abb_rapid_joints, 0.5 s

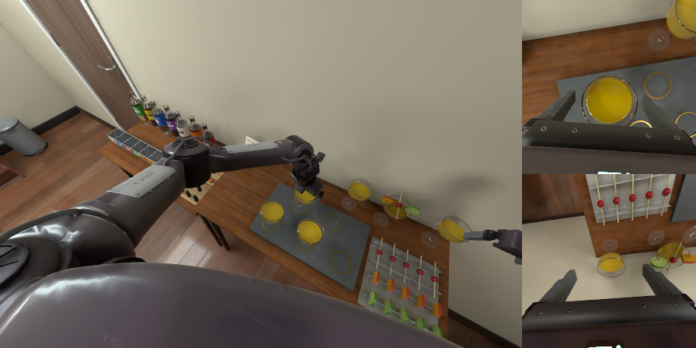R joints 84 99 -101 96 -52 -6 105, 412 -587 265, 34 -12 -93, 34 94 0, 110. L joints 65 6 -88 64 -57 -29 104, 552 -73 165, 28 -18 -94, -53 -85 0, 110. Torso joints 939. Base. Camera 125 13 820, 57 14 -81, 23 -97 0
T_ROB_R: MoveAbsJ [83.7,98.9,-101.1,95.8,-52.4,-6.4,105.0], vmax, fine, tool0;
T_ROB_R: g_MoveTo 110.0;
T_ROB_L: MoveAbsJ [64.6,5.8,-87.9,64.1,-57.2,-28.7,104.2], vmax, fine, tool0;
T_ROB_L: g_MoveTo 110.0;
Set_torso [938.5];
Set_base [0.0,0.0,0.0];

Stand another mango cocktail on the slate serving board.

T_ROB_R: MoveAbsJ [77.2,78.2,-104.9,70.4,-41.9,0.0,107.1], vmax, fine, tool0;
T_ROB_L: MoveAbsJ [66.1,23.7,-84.8,85.0,-63.4,-29.2,109.6], vmax, fine, tool0;
Set_base [0.1,0.2,0.0];
